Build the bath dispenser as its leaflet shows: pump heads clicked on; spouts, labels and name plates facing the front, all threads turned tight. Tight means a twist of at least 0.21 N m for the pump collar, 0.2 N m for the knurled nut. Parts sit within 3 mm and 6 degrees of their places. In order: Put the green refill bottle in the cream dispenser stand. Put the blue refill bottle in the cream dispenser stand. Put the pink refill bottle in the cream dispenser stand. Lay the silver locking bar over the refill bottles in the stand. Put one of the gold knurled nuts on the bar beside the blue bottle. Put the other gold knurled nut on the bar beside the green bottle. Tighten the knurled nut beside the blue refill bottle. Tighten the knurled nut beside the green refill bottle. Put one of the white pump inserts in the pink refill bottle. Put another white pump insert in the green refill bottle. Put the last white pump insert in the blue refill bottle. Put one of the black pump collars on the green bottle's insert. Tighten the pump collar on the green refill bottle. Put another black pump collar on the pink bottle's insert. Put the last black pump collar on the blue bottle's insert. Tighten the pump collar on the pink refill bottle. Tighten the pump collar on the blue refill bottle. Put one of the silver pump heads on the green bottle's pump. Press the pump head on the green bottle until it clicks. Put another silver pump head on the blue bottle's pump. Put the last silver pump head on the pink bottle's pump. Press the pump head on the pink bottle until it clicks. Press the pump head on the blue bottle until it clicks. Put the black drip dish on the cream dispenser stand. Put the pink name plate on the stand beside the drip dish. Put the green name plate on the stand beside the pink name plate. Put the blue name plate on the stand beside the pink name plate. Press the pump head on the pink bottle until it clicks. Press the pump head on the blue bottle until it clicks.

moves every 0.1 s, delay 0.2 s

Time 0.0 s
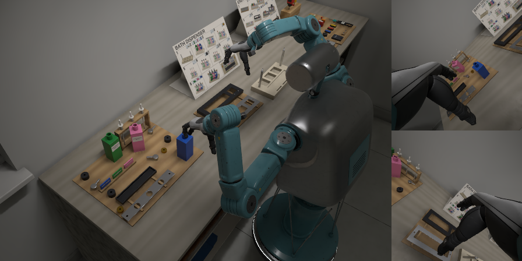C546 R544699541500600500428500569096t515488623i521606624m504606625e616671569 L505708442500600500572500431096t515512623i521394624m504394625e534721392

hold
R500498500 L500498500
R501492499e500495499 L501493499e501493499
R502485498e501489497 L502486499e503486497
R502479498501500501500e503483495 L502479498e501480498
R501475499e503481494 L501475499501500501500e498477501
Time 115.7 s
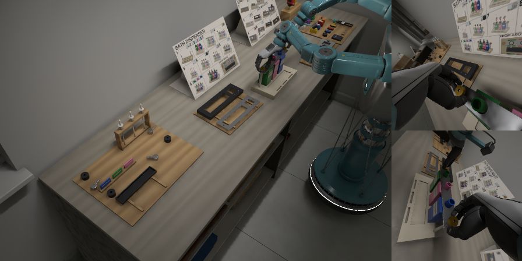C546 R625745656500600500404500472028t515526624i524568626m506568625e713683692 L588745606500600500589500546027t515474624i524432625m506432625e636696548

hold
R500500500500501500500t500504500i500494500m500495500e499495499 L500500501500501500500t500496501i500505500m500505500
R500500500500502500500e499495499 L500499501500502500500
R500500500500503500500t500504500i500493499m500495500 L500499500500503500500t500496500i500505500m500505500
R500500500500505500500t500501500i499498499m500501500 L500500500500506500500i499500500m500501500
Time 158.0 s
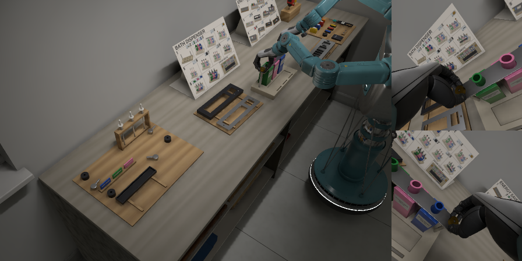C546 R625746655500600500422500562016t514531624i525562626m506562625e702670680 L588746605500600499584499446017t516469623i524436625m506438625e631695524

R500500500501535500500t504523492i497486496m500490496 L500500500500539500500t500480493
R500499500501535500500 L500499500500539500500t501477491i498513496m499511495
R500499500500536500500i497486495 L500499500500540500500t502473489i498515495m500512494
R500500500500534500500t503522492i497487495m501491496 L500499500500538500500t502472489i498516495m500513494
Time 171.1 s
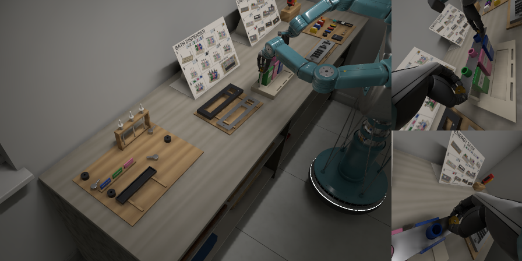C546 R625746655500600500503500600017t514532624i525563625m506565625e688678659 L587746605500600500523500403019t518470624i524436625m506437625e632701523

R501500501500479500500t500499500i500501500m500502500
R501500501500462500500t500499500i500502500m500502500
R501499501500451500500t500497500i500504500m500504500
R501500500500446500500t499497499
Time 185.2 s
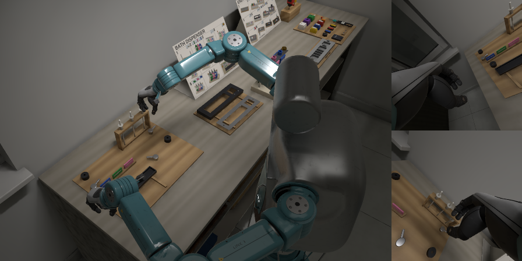C546 R451728507500600500417500555028t515526624i524568625m506569626e536667528 L429728388500600500591500459027t516474625i524432625m506432625e498691323

R475510545501492501500
R482517533500494501500
R490522518500496501500
R496516507
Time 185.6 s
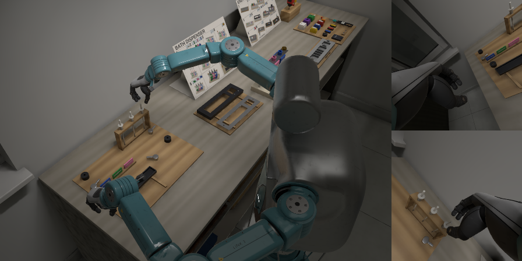C546 R441731527500600500411500545028t515526624i524569625m506569626e535674529 L429728388500600500591500459027t516474625i524432625m506432625e498691323

R499506502501499500500
hold
hold
R500512500
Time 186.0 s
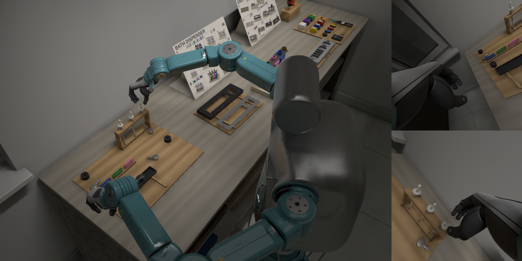C546 R440736530500600501409500542028t515526624i524569625m506569626e534678528 L429728388500600500591500459027t516474625i524432625m506432625e498691323

R499524500499500500500
R499531500
R500528500
R501518499
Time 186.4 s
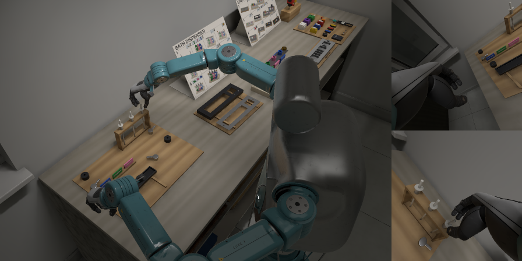C546 R439743530500600500409500542028t515526624i524569625m506569626e533681528 L429728388500600500591500459027t516474625i524432625m506432625e498691323

hold
hold
hold
Rt500504501i500495500m500494500
hold
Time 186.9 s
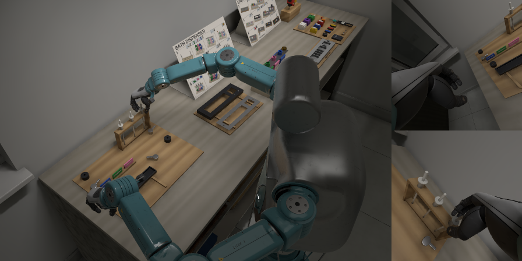C546 R439749530500600500409500542028t515526624i524569625m506569626e533684528 L429728388500600500591500459027t516474625i524432625m506432625e498691323

Rt500504500i500495500m500494500
Rt500505500i500494500m500494500
Rt500506500i500495500m500494500
Ri500494500m500494500
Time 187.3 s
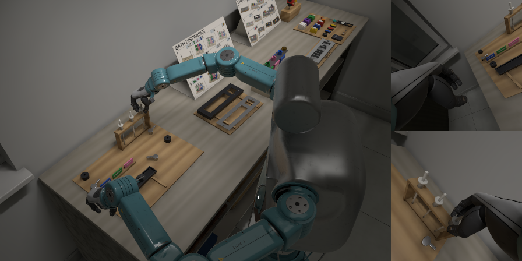C546 R439749530500600500409500542019t515529625i524564625m506562626e533684528 L429728388500600500591500459027t516474625i524432625m506432625e498691323

Rt500505500i499495500
Rt500503499i499498499m500498499
Rt501507498i499498499m500497498
Rt501507497
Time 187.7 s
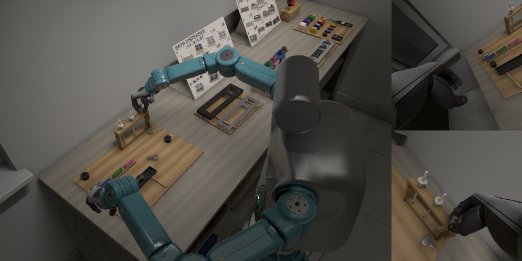C546 R439749530500600500409500542010t515533625i524558626m506557626e533684528 L429728388500600500591500459027t516474625i524432625m506432625e498691323

R500497500t501508498i500496499m500496499
R500492500
R500486500
R500482500t500507498i499496499m499496498
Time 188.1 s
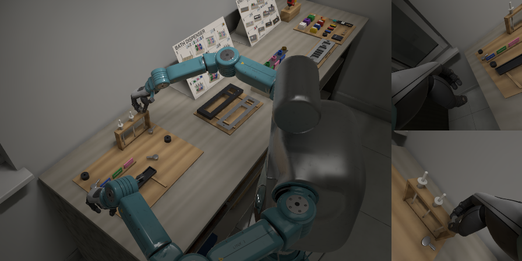C546 R439748530500600500409500542008t515535624i524558625m507557626e533684528 L429728388500600500591500459027t516474625i524432625m506432625e498691323

R500474500
R500463500t500504498i499497499m500497498
R500453500t500504499
R500449500
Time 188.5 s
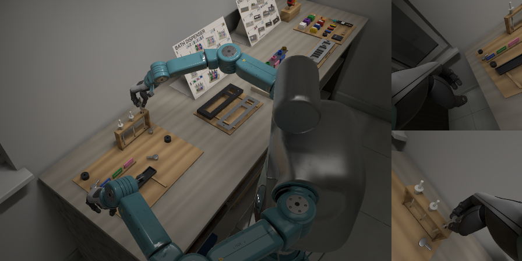C546 R439739530500600500409500542007t515535624i524558626m506556625e533681528 L429728388500600500591500459027t516474625i524432625m506432625e498691323

R501450497500498500500i499498499m500498499
R502451491500495500500e503476496
R506457480500491499500
R511466467500488500500
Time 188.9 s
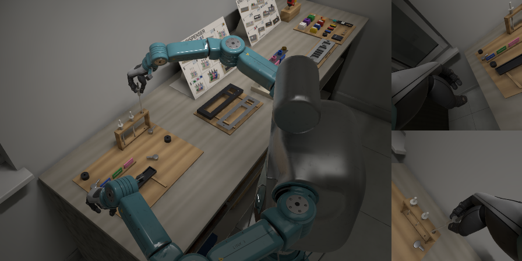C546 R440718529500600500409500541008t515534624i524557625m507556625e535672528 L429728388500600500591500459027t516474625i524432625m506432625e498691323

R514477459500487500500
R515482455500487500500
R516485453500487499500t500506498
R517488453500487499500
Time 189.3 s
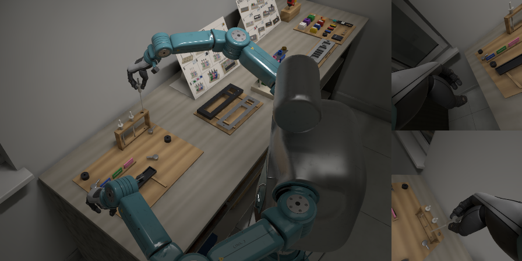C546 R444704514500600500403500524008t515535624i524558625m507556625e538664528 L429728388500600500591500459027t516474625i524432625m506432625e498690323

R515492458499488500500
R511495465499490500500t500505499m499497499
R507497477499494500500
R503498489
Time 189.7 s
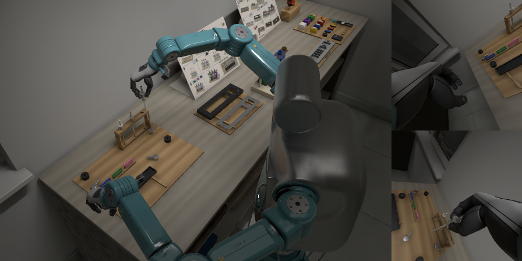C546 R451700495500600500400500506007t515535624i524558625m507557625e539660528 L429728388500600500591500459027t516474625i524432625m506432625e498690323

R501499498500499500500t500504499
hold
hold
B499498496
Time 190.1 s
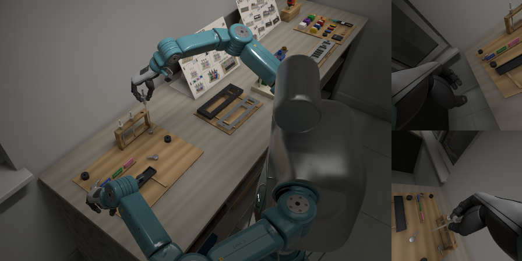C546 R452699491500600500400500502007t515535624i524558625m506556625e539660527 L429728388500600500591500459027t516474625i524432625m506432625e498690323

B498495483
B496490465
B494486450
B492483441
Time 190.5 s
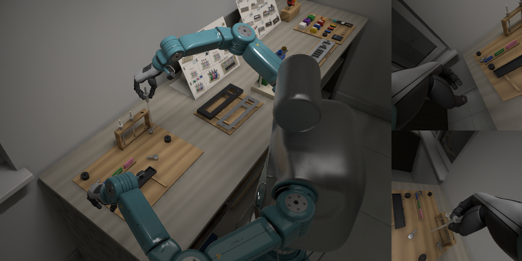C546 R455699497500600500400500506007t515535624i524558625m506556625e542660529 L429728395500600500590500456027t516474625i524432625m506432625e497690326

B491482438
B492483440
R500500499 B493486448
B495489462
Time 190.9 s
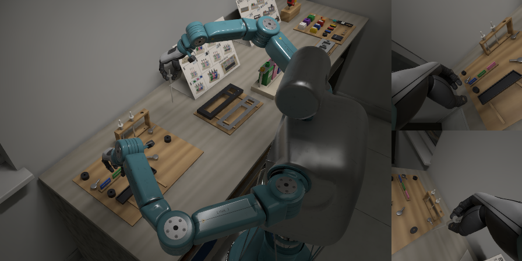C546 R478699528500600500403500524007t515535624i524558625m506556625e567660543 L434728432500600500580500440027t516474625i524432625m506432625e488690350

B498494480
Rt499505499 B500497490
B501496484
B501490467
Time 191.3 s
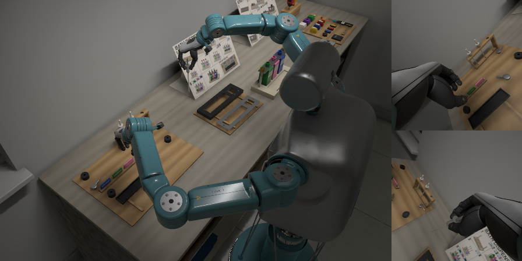C546 R493699542499600500406499533007t515535624i524558625m506556625e586660549 L439728452500600500574500433027t516474625i524432625m506432625e484690367

B501485451
B501481440
B501480437
B501482440
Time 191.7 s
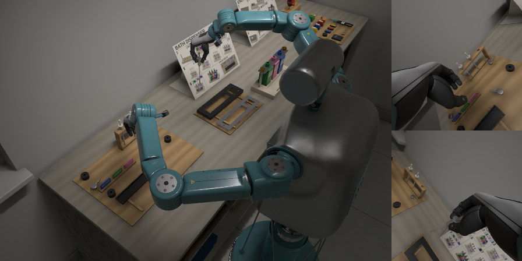C546 R508699559500600500410500544007t514535625i524558625m506556625e599660554 L445728474500600500566500424027t516474625i524432625m506432625e481690382

B501485448
B501489462
B500494480
hold
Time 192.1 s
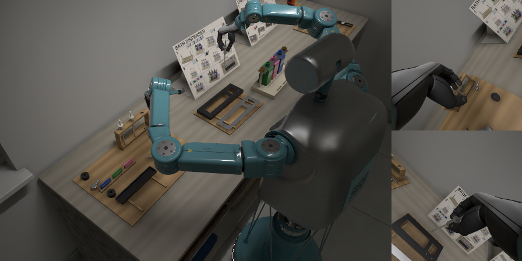C546 R537699580500600500419500559007t514535625i524558625m506556625e627660559 L460728508500600500551500414027t516474625i524432625m506432625e479690412

hold
hold
hold
hold
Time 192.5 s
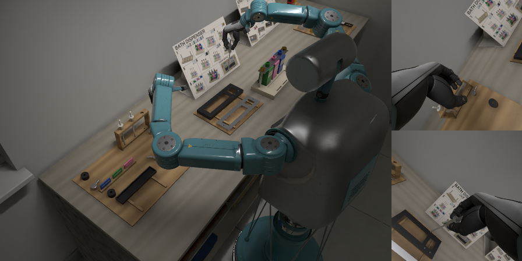C546 R540699581500600500420500560007t514535625i524558625m506556625e632660560 L461728511500600500550500413027t516474625i524432625m506432625e479690418

hold
hold
R506495504502500500500
R512491509505500500500
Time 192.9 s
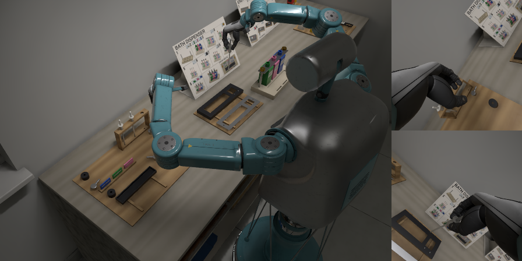C546 R540699581500600500420500560007t514535625i524558625m506556625e632660560 L461728511500600500550500413027t516474625i524432625m506432625e479690418

R518498513507500501500
R519507514507500501500
R513508510
R505503503502500500500
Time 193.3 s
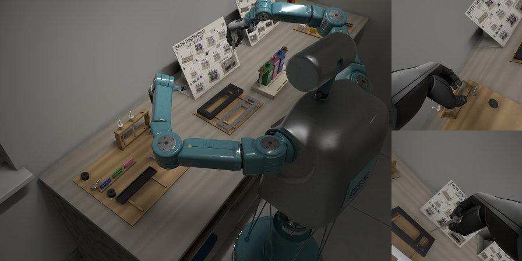C546 R546698586499600508420494560007t514535625i524558625m506556625e637659560 L461728511500600500550500413027t516474625i524432625m506432625e479690418

hold
hold
L487500502500496500500t499501500m500499500
L472500505500491500500
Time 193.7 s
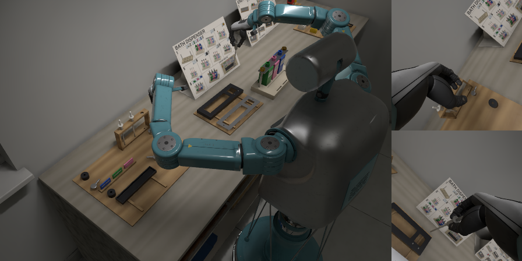C546 R548699587499599511420492560007t514535625i524558625m506556625e640661561 L461728511500600500550500413027t516474625i524432625m506432625e479690418

L459500507500486500500
L452502508500483500500
L449505508500482500500
L451510508500483501500
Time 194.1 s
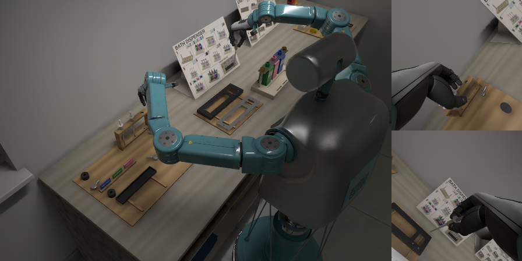C546 R548699587499599511420492560007t514535625i524558625m506556625e640660561 L448728513500600500562500422029t515475625i524432625m506431625e480690423

L464517506500486501500
L479522503500491501500
R500500500 L491516501500495501500
hold
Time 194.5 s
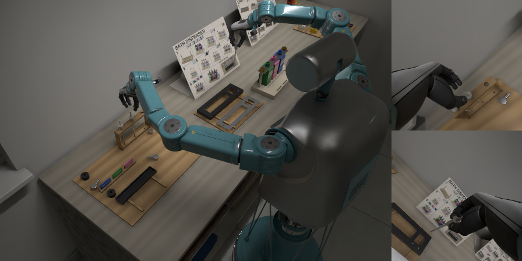C546 R548699587499599511420492560007t514535625i524558625m506556625e640660561 L431733517501600500578499438029t515475625i524432625m506431625e483690436

hold
hold
L500513500
L500526500
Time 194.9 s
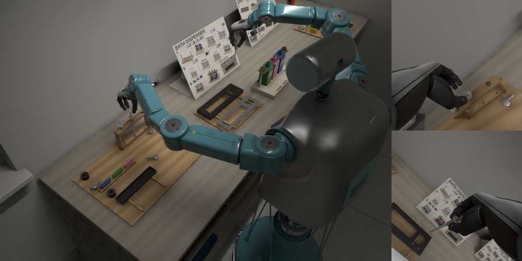C546 R548699587499599511420492560007t514535625i524558625m506556625e640660561 L430736517500600500580500440029t515475625i524432625m506431625e484692438

L500532500
L500529501e502510501
L501517501
L500505500
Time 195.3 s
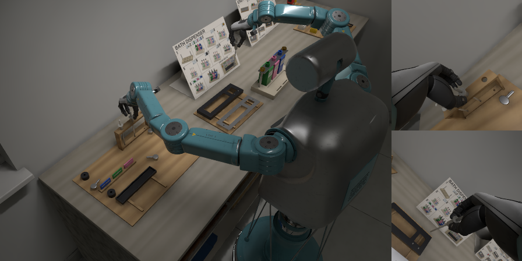C546 R548699587499599511420493560007t514535625i524558625m506556625e640661561 L430746517500600500580500440029t515475625i524432625m506431625e484696438

hold
L500500499
hold
hold
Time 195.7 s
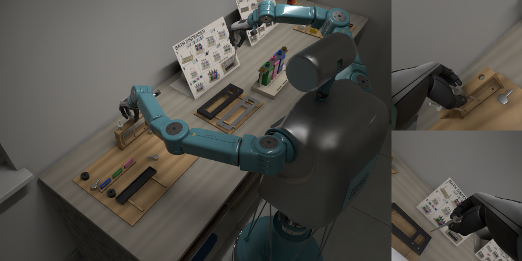C546 R548699587499599511420492560007t514535625i524558625m506556625e640661561 L430749517500600500580500440029t515475625i524432625m506431625e485697438

Lt500496500i500502500m500502500
Lt500494500i500504500m500505500
hold
Lt500495500i500504500m500505500
Lt500496500i500504500m500505500
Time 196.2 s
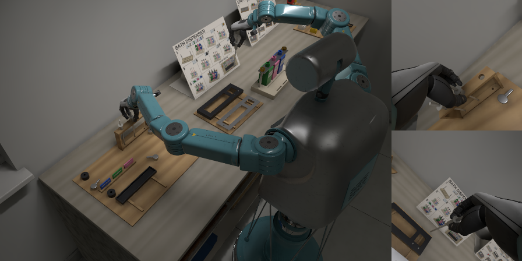C546 R548699587499599511420492560007t514535625i524558625m506556625e640661561 L430749517500600500580500440022t515471625i524434625m506434625e484697438

Lt500495500i500504500m500505500
Lt500495500i500504500m500505500
Lt500495500i500504500m500505500
Lt500500499i500504500m501500500
